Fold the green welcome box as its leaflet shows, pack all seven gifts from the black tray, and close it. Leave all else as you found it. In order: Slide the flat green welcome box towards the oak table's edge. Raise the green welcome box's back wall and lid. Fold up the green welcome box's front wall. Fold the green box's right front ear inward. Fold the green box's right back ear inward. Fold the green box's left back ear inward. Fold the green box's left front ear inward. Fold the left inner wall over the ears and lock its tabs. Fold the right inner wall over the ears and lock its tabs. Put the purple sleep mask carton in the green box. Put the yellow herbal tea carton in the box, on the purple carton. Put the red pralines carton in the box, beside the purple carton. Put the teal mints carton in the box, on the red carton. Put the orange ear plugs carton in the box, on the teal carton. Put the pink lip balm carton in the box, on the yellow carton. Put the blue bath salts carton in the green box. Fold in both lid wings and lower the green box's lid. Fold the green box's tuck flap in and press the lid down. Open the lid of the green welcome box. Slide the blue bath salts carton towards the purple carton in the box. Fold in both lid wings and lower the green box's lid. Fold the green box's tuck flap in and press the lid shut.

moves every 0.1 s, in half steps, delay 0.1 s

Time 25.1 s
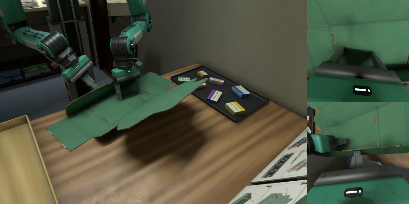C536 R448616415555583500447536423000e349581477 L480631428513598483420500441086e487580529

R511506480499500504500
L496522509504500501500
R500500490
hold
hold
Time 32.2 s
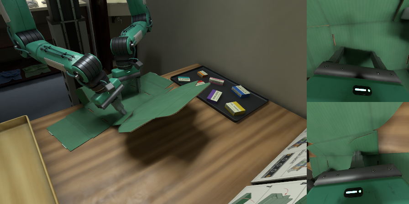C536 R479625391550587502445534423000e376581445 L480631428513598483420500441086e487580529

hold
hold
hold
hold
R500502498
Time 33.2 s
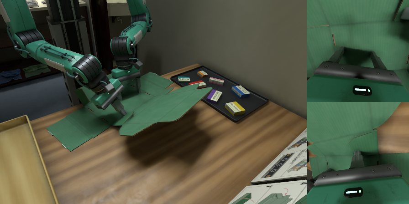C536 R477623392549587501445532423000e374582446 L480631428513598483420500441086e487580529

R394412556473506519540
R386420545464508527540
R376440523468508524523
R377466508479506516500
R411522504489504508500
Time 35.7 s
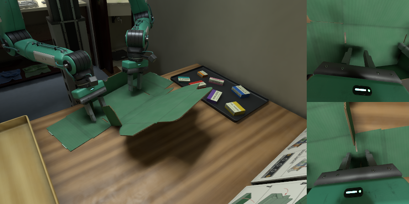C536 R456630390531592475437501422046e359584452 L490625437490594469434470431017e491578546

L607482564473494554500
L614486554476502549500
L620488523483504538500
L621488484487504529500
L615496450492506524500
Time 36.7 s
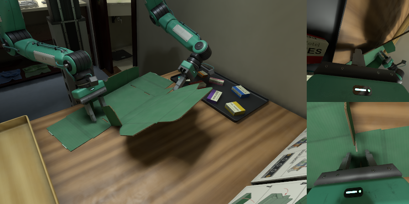C536 R456630390531592475437501422046e359583452 L528627433452572449456430443000e509571540

L439442521486482458500
L439448511495486460500e451508568
L440460493500488465500
R500520498 L438470483502490467500
L440482472505492471500
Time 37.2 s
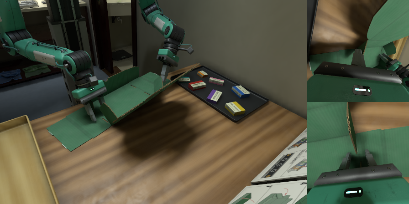C536 R456630390531592475437500422046e359583452 L513615435485579441441445441000e496574556

L441490466508492476500
L448500459509494482500
L453510454508496486500
L460524450508496488500
L471534451508496488500
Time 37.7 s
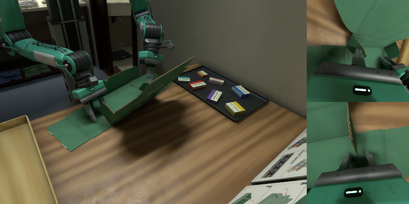C536 R456630390531592475437501422046e359583452 L500616424502585447436460434000e486579544

L485546452506498491500
L496550458507498493500
L499534474
hold
L500502500
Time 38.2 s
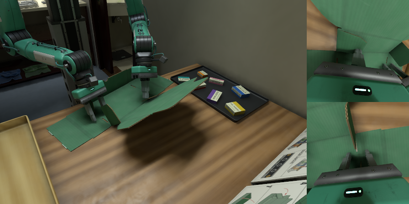C536 R456630390531592475437501422046e359583452 L498625416508587451436466431000e482581534

hold
hold
hold
hold
L502502498
L502504498
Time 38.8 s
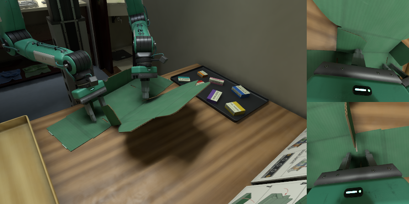C536 R456630390531592475437501422046e359583452 L498625416507587450435466431000e482581534

hold
L500500500
hold
hold
L489456506512498490500
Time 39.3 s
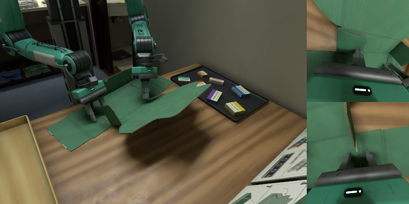C536 R456630390531592475437501422046e359583452 L498626416507587450435466431000e482581534

L485412507526494477500
L519394490535490471500
L565410480536490473500
L597456498525494483500
L599502529513496492500
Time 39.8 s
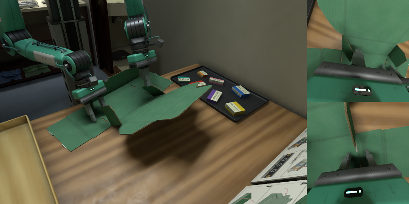C536 R456630390531592475437501422046e359583452 L503607415525592470436493424000e485580520

L563526541
L517524536
L477514531
L459500532
L452496537e484506535
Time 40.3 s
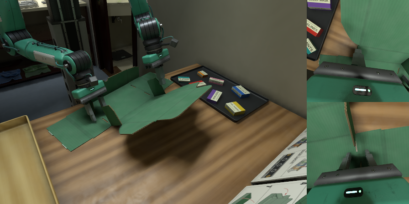C536 R456630390531592475437501422046e359583452 L513610423529593476437499423000e488579527

L452498539
L456506537
L456512535
L463516529
R500518498498502500460 L473514521
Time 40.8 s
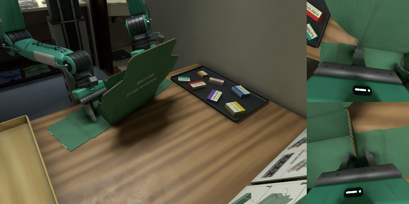C536 R456630390531592475437501422046e359583452 L501611433529592476437500423000e483581537

R500512498498502500460 L486510511
R500504498498500498460
R495504497496500499476
hold
R501514506
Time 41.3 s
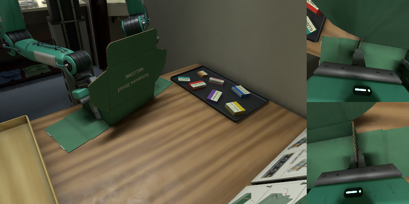C536 R456630389530592474436500423003e359583452 L499613435529593476437500422000e482581539

R501520506
R501522506
hold
hold
R499516506500500498500 L500490500500502500500
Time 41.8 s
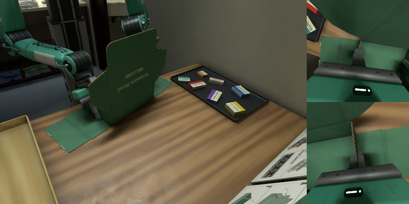C536 R456630389531592474436500423003e359583452 L499613435529593476437500422000e482581539

R496512509 L500480500
R487510519500506498500 L498482500500508500500
R475508529498512500500 L494492503500512500500
R468508536498516500500 L493498505500516500500
R464508537498518500500 L492498503500518500500
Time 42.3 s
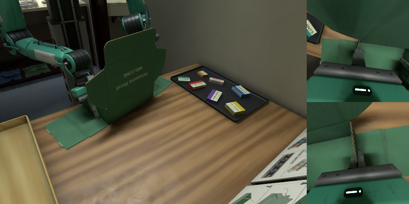C536 R452630394529592472430500428003e357584458 L498610435527593474431500428000e484580540

R464508537498518500500 L492500501500520500500
R466508535498518500500 L492500499500518500500
R467508532498516500500 L492500501500516500500
R474510527498512500500 L494498501500512500500
R483514519498508500500 L494500501500508500500
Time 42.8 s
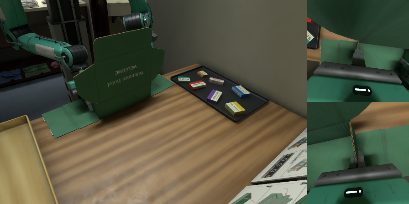C536 R445630401525592468421501439003e353583470 L497610436523593470421500439000e488579542

R490518510 L496500501500504500500
R493520505 L498500500
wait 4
L498496500
hold
hold
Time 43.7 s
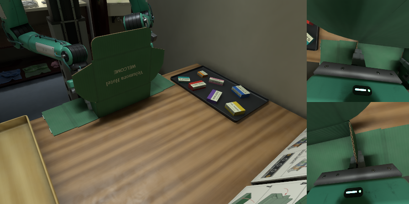C536 R444630402524592468420501440003e353583471 L496610436522593470419500441000e489579542

hold
L506510556490502512500
L516522609480502526500
L520538641470504538500e527428704
L515548638465504541500
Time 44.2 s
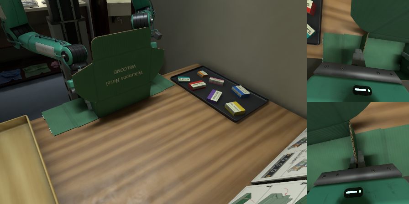C536 R444630402525592468420501440003e353583471 L499614453507591458420480443000e491571568

L496548635466502525500
L470538625472498503500
L444524592483498495500
L433512545
L440504495
